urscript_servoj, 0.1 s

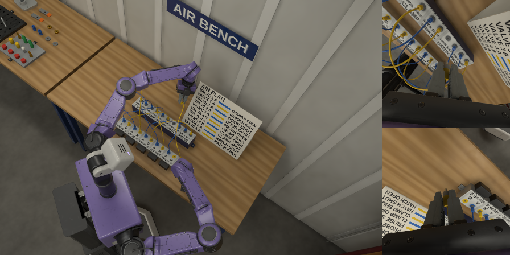R joints 104 21 74 114 -77 -77 40, 429 39 171, 27 18 -95, -95 23 -22, 13. L joints 111 48 67 58 70 132 31, 558 388 270, -26 -19 -95, 91 -37 -17, 13. Torso joints 823. Base. Camera 83 -403 1657, 29 39 -87, 90 -42 11
servoj([1.8198, 0.3688, 1.2966, 1.9877, -1.3438, -1.3463, 0.6896]) # right
rq_move(221) # right
servoj([1.9316, 0.8310, 1.1680, 1.0087, 1.2297, 2.2975, 0.5346]) # left
rq_move(221) # left
set_torso([0.823])
set_base([0.000, 0.000, 0.0000])

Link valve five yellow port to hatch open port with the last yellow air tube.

servoj([1.7048, 0.2742, 1.3166, 1.9335, -1.5310, -1.2003, 0.8750]) # right
rq_move(255) # right
servoj([1.7753, 0.8143, 1.1775, 0.8255, 1.3390, 2.2579, 0.2583]) # left
rq_move(255) # left
set_torso([0.825])
set_base([0.000, 0.000, -0.0001])
